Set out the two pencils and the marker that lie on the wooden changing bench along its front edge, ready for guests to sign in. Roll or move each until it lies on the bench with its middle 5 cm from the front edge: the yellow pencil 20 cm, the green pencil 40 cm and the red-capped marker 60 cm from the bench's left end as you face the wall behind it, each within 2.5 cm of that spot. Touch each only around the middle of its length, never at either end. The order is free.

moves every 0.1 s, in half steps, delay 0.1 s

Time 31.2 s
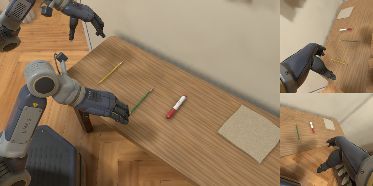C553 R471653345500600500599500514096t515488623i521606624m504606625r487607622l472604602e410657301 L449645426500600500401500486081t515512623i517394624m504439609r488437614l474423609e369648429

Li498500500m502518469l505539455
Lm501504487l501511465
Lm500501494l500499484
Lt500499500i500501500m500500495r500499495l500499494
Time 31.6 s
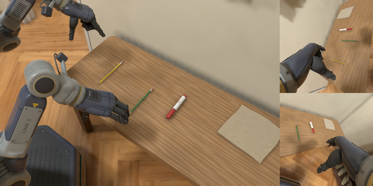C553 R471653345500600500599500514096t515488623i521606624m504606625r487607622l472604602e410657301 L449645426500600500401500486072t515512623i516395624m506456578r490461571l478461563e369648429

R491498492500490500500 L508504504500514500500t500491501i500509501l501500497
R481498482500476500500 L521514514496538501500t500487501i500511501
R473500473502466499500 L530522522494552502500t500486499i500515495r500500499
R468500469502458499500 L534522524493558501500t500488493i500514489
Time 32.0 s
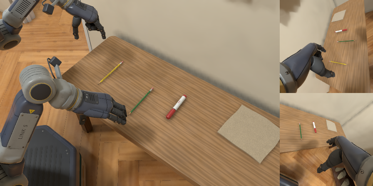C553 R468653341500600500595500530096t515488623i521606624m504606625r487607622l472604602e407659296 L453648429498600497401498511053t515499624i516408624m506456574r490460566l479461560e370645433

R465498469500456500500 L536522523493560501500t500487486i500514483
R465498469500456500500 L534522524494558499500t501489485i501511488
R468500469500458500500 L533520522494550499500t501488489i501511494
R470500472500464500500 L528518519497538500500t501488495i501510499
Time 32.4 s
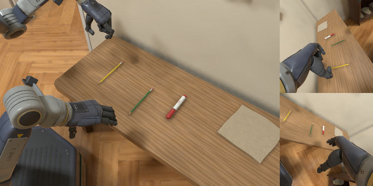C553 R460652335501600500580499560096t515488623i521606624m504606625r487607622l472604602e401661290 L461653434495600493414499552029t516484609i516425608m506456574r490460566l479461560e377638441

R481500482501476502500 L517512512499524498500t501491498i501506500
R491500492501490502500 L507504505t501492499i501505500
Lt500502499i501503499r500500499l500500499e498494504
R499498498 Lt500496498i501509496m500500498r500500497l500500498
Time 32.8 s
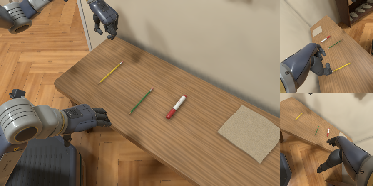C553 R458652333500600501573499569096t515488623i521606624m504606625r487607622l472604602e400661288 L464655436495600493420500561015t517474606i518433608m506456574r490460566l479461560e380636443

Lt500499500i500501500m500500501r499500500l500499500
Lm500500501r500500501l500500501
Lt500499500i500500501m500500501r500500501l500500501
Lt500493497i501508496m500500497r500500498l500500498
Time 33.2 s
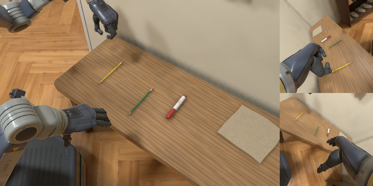C553 R458652333500600501573500568096t515488623i521606624m504606625r487607622l472604602e400661288 L464655436495600493420500560012t517473606i518435608m506456574r490460566l479461560e380636443

L498498497t500499500i499499500m500500501r500500501l501500500
R498500497 Li499497501m500500501r500500501l500500501
Ll500500501
hold
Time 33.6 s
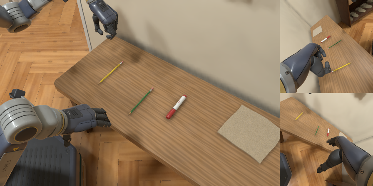C553 R458652332500600501573500568096t515488623i521606624m504606625r487607622l472604602e400661288 L464655436495600493420500560011t517471606i517435607m506457574r490460566l478461560e380636443

hold
L499500498
R499506498e504508505 L499506498e501506502
R499518498e504520505 L499516498e501518502
R500528500e504530502 L499526498e501530502
R500538500e502536499 L499536498e502536499
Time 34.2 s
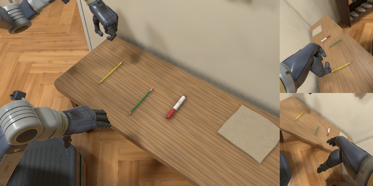C553 R458655332500600500573500568096t515488623i521606624m504606625r487607622l472604602e400665288 L464658436495600493420500560011t517471606i517435607m506457574r490460566l478461560e380640443

R499548498e493540495 L499548498e500544497
R499550498e492542496 L499550498e500544497
R499544498e499542498 L499542498e502542499
R499542498e500542500 L499540498e503542500
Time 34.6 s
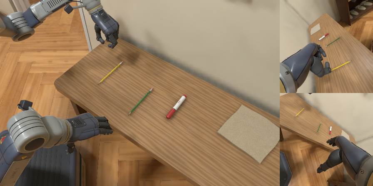C553 R458666332500600500573500568096t515488623i521606624m504606625r487607622l472604602e398674287 L464669436495600493420500560011t517471606i517435607m506457574r490460566l478461560e379650442

R499540498e501542502 L499540498e503542500
R499540498e504540502 L499540498e501540502
R499540498e504540502 L499538498e501540502
R499542498e500542500 L499540498e503542500
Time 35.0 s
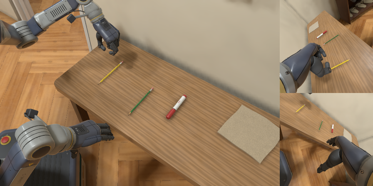C553 R458676332500600500573500568096t515488623i521606624m504606625r487607622l472604602e398684287 L464678436495600493420500560011t517471606i517435607m506457574r490460566l478461560e379659442

R499540498e501542502 L499540498e503542500
R499542498e501542502 L499542498e503542500
R499542498e503542500 L500540500e501540502
R499540498e503542500 L500540500e503540500
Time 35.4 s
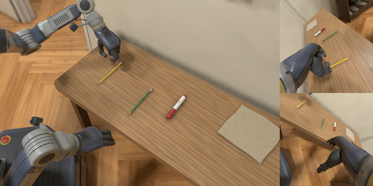C553 R458685332500600500573500568096t515488623i521606624m504606625r487607622l472604602e398694287 L464688436495600493420500560011t517471606i517435607m506457574r490460566l478461560e379669443

R499540498e502540503 L499540498e502540499
R500538500e504540505 L499538498e501540502
R500532500e511540507 L499530498e504536505
R499520498e512530508 L499518498e504526505
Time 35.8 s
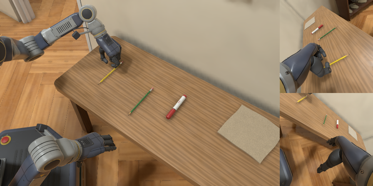C553 R458694332500600501573500568096t515488623i521606624m504606625r487607622l472604602e399703288 L464697436495600493420500560011t517471606i517435607m506457574r490460566l478461560e380678443

L499506498e504512502
hold
hold
hold
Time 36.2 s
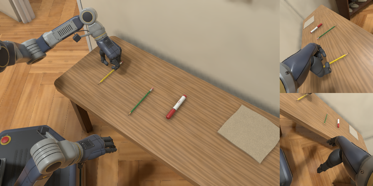C553 R458696332500600501573499568096t515488623i521606624m504606625r487607622l472604602e400705289 L464698436495600493420500560011t517471606i517435607m506457574r490460566l478461560e380680443

hold
L498518501
L500536503501500502500
L500538503
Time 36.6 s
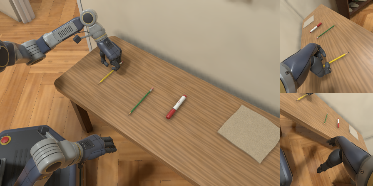C553 R458696332500600501573500568096t515488623i521606624m504606625r487607622l472604602e400705289 L464703436494600493420500560011t517471606i517435607m506457574r490460566l478461560e379681442

L500530503
L498524501
L500518500
L500516500
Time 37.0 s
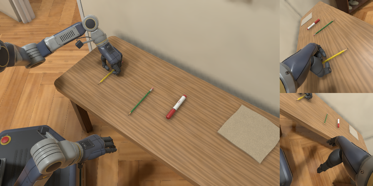C553 R458696332500600501573500568096t515488623i521606624m504606625r487607622l472604602e400705289 L464708437494600493420499560011t517471606i517435607m506457574r490460566l478461560e379683440

L499516498
hold
hold
L499506498t500496501i500503501
Li500504501
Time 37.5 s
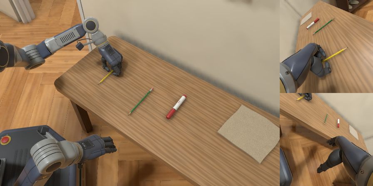C553 R458696332500600501573500568096t515488623i521606624m504606625r487607622l472604602e400705289 L464710437495600493420500560011t517471606i518435607m506457574r490460566l478461560e379684439

hold
Lt500497500i500504500
Li500504500
R500500500 Lt500498500i500504500
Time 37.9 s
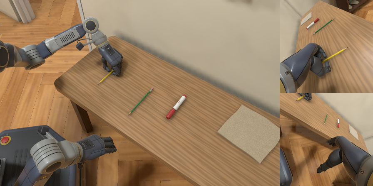C553 R458696332500600501573500568096t515488623i521606624m504606625r487607622l472604602e400705289 L464710437495600493420500560005t517467606i518439607m506457574r490460566l478461560e379684439

Lt500498501i500504501
Lt500497501i500504501
Li500504501
Lt500497501i500504501
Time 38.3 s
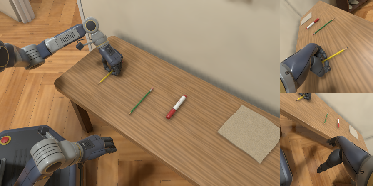C553 R458696332500600501573500568096t515488623i521606624m504606625r487607622l472604602e400705289 L464710437495600493420500560000t517465606i519443607m506457574r490460566l478461560e379684439

Li500504501
Lt500497500i500504500
Lt501500499i500501499r500500499
Lt501498498i501502498m500500497r500500497l501500497
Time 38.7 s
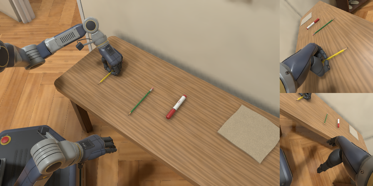C553 R458696332500600501573500568096t515488623i521606624m504606625r487607622l472604602e400705289 L464710437495600493420500560000t517463606i519445607m506457574r490460566l478461560e379684439

L497506500
L497498500i500503499m500500497r500500497
L497488500i500503500m500500497r500500497l500500498
L497480500
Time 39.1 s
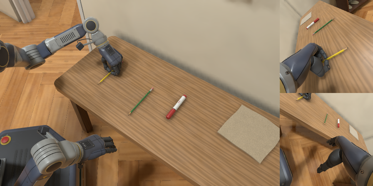C553 R458696332500600500573500568096t515488623i521606624m504606625r487607622l472604602e400705289 L464709437494600493420499560000t518463605i519446607m506456570r490460562l479461556e379684439

L499474498m500500497r500500497l500500498
L500470497t500497500i500503499m500500497r500500497l501499498
L502468499m500500497l501499498e504484515
L500478500t500497499m500500497r500499498l500499498e502486512
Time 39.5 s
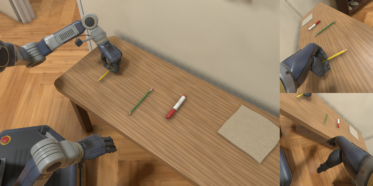C553 R458696332500600501573500568096t515488623i521606624m504606625r487607622l472604602e400705289 L464703437494600494420499560000t517463606i519446608m506456567r490460559l479460554e380681442

Lt500496499i501504498m500499498
hold
Lr499499499l500499499
L498496497500502500500
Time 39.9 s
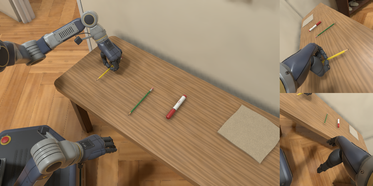C553 R458696332500600501573500568096t515488623i521606624m504606625r487607622l472604602e400705289 L464702437494600493420499560000t517462606i519446608m506455565r490459558l478459552e380681442

L489488483500516500500
L481482467500532500500
L478482459500548500500
L477484455500558500500
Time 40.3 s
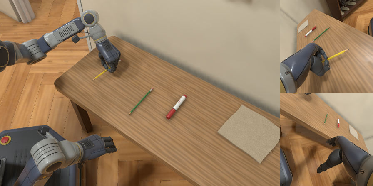C553 R458696332500600501573500568096t515488623i521606624m504606625r487607622l472604602e400705289 L460699431493600495436499577000t517462606i519446608m506455565r490458557l478459552e381679443

L477490455500562500500e527476517
L475494453498564501500e520460528
L474496454498564501500e516446536
L474496454500562500500e517438538
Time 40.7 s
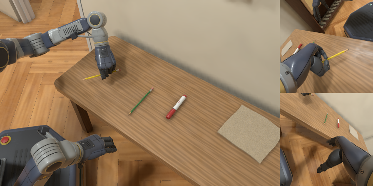C553 R458696332500600501573500568096t515488623i521606624m504606625r487607622l472604602e400704289 L455698421491600499480499598000t517462606i519446608m506455565r490458557l478459552e386671449

L474498454500562500500e525434534
L474500454498562501500e534436527
L473500453498564501500e542442518
L473502453498562501500e546440512
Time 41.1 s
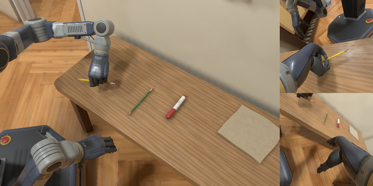C553 R458696332500600500573500568096t515488623i521606624m504606625r487607622l472604602e400705289 L449698411492600503529500596000t517462606i519446608m506455565r490458557l478459552e393657455

L474514454498554501500e542454505
L476528460500542500500e532488495
R499500498 L483540472499524498500e515516490
L492544486e504522492
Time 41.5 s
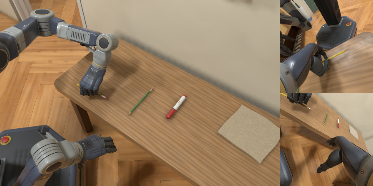C553 R458696332500600501573500568096t515488623i521606624m504606625r487607622l472604602e400705289 L444704403493600505558500581000t517462606i519446608m506455565r490458557l478459552e400652455

L496534495
L499522498
L500510500
hold
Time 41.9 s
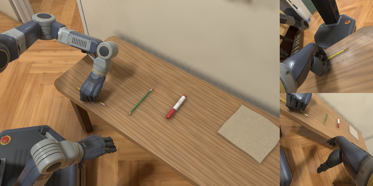C553 R458696332500600501573500568096t515488623i521606624m504606625r487607622l472604602e400705289 L444709402493600505558500581000t517462606i519446608m506455565r490458557l478459552e399655454

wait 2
L500504500t500499500i500502499
Lt500500501i500501500
Lt500502500i500498500
L500500500t500503500i500497500
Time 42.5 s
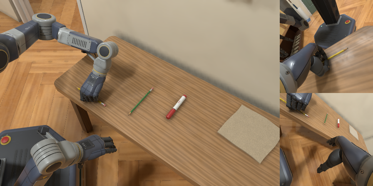C553 R458696332500600501573500568096t515488623i521606624m504606625r487607622l472604602e400705289 L444710402493600505558500581000t517463606i519446608m506455565r490458557l478459552e399655454

L500498500t500504500i500496500
L499490498t500508500i499490500m500501502r500500502l500501502
L502468499i498490500m500501505r501502503l501502503
L509450498501494502500m500501507r500501506l500501503
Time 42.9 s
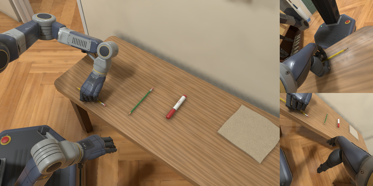C553 R458696332500600500573500568096t515488623i521606624m504606625r487607622l472604602e400705289 L444708402493600505558500581007t517469606i519438608m506456566r490459558l478459553e400654454

L530448496500472500500i499498500m500500506l501502503e507478505
L552456494500448500500m500500504r500500504l501502503e501484504
L566474493500438500500l501501503e507492499
L574490490500438500500m500500502r500500502
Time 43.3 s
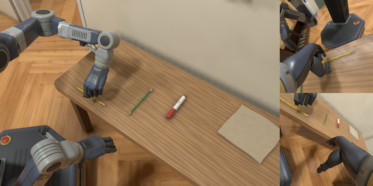C553 R458696332500600501573500568096t515488623i521606624m504606625r487607622l472604602e400705289 L452698401491600503534500594012t517472606i517434608m506457573r490460564l479462557e401650455

L577498490500438500500
L578500492502436499500r500500501l500500501
L578500492502436499500e512500496
L575500491500438497500l500499501e510496497
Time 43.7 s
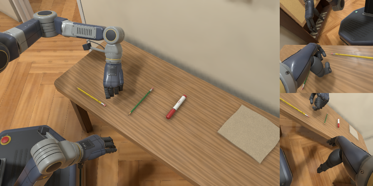C553 R458696332500600500573500568096t515488623i521606624m504606625r487607622l472604602e400705289 L470697399490600499486500599012t517472606i517434608m506457574r490460566l479462559e404651454

L576502493500438497500e512498496
L575504491500438497500e516498495
L573510493502438499500e522494493
L571514492502440499500e524494491
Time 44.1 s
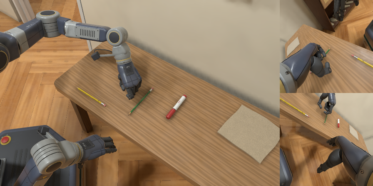C553 R458696332500600500573500568096t515488623i521606624m504606625r487607622l472604602e400705289 L487698398492600495442500581012t517472606i517434608m506457574r490460566l479461559e408650452

L558514492500454497500e523496490
L541514493500472497500
L520508497502486499500
L506502498
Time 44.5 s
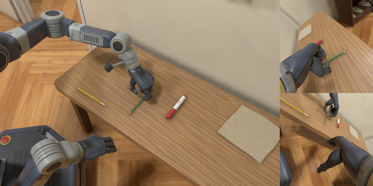C553 R458696332500600501573500568096t515488623i521606624m504606625r487607622l472604602e400704288 L498701396494600492420500561012t517472606i517434608m506457574r490460566l479461559e412650450

hold
hold
L500526500
L500550500502500499500
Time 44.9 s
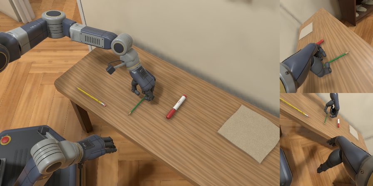C553 R458696332500600501573500568096t515488623i521606624m504606625r487607622l472604602e400704288 L499702396494600493420500560012t517472606i517434608m506457574r490460566l479461559e412651450

L499544498
L499524498
hold
L497504500t500500501
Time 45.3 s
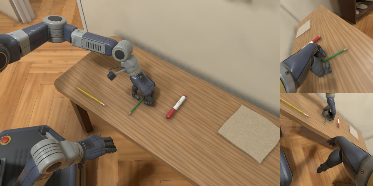C553 R458696332500600501573500568096t515488623i521606624m504606625r487607622l472604602e400704288 L499710396495600493420500560012t517472606i518434607m506457574r490460566l479461559e412654449

Li500500501
hold
Lt500496501i500503501
Li500504501
Lt500495500i500505500
Li500505500
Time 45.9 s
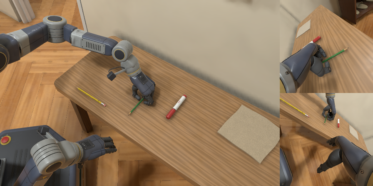C553 R458696332500600501573500568096t515488623i521606624m504606625r487607622l472604602e399704288 L499710396495600493420500560007t517469606i518438608m506457574r490460566l479461559e412654449

Li500505500
hold
Lt500498501i500504501
Lt500497501i500504501
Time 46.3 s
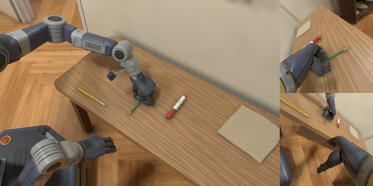C553 R458696332500600501573500568096t515488623i521606624m504606625r487607622l472604602e400704288 L499710396495600493420500560002t517466606i518442607m507457574r490460566l479461559e412654449

Lt500497500i500504500
Lt500497500i500505500
Lt500499500i500500501
Lt500500499i500501499m500500499
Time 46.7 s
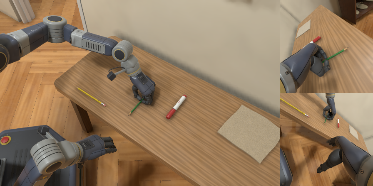C553 R458696332500600501573500568096t515488623i521606624m504606625r487607622l472604602e400704288 L499710396495600493420500560000t517464606i519446608m507457574r490460566l479461559e412654449

Lt501498498i501503498m500500497r500500497l500500497
L497498500
L497488500m500500497r500500497l501500497e502488503
L500480500m500500497r500500497l501499498e502482506
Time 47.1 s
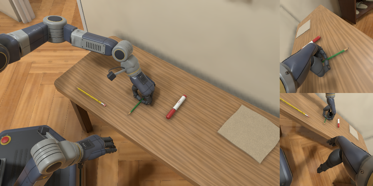C553 R458696332500600500573500568096t515488623i521606624m504606625r487607622l472604602e400704288 L499709396495600493420500560000t518463605i519446607m507457571r490460563l479461557e412653449

L500474500t500497499i500503499m500500497r500500497l501499498
L499470498m500500497r500500497l500500498
L499466498m500500497r500499497l500500498
L499478498m500500497l500500498
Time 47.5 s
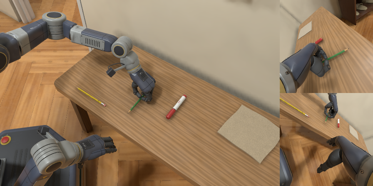C553 R458696332500600501573500568096t515488623i521606624m504606625r487607622l472604602e400705289 L499703396495600493420500560000t518463605i519447607m507456568r490460559l479460554e412650450

Ll500499498
Lt500497499m500499498r499499499
hold
L498498497500504500500
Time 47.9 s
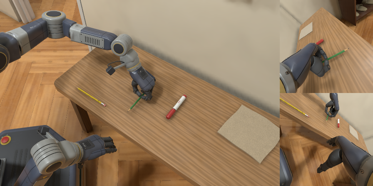C553 R458696332500600501573500568096t515488623i521606624m504606625r487607622l472604602e400705289 L499702396495600493420500560000t518463606i519447607m507456565r490459558l478459552e412650450

L492490486500516500500
L484484474500532500500
L483484470500548500500
L482486468500560500500e531500481
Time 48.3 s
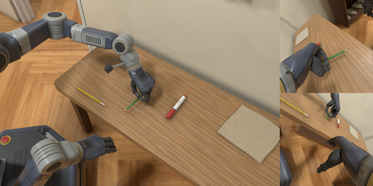C553 R458696332500600501573500568096t515488623i521606624m504606625r487607622l472604602e400705289 L496700392493600495436500577000t518463606i519446608m507455565r490459558l478459552e415651448

L481488469500564500500e540494476
L481492469500564500500e543494471
L482494468500562500500e545496467
L482496468500562500500e547494463
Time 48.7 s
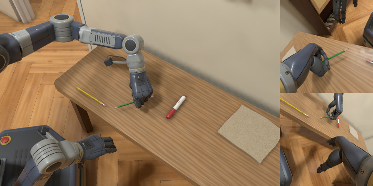C553 R458696332500600501573500568096t515488623i521606624m504606625r487607622l472604602e400705288 L492698385492600498480500598000t518463606i519446608m507455565r490459558l478459552e424649442

L481498469500564500500e547492460
L479498468500564500500e549488456
L479500468500562500500
L481506469501562502500
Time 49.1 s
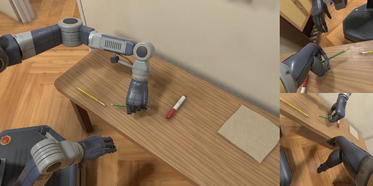C553 R458696332500600501573500568096t515488623i521606624m504606625r487607622l472604602e400705289 L488698378492600502529500596000t518463606i519446608m507455565r490459558l478459552e434647433

L479516468501554502500
L479526468500544500500
L485538478500526500500i501504498r500499499e513510474
L493544491e503514488
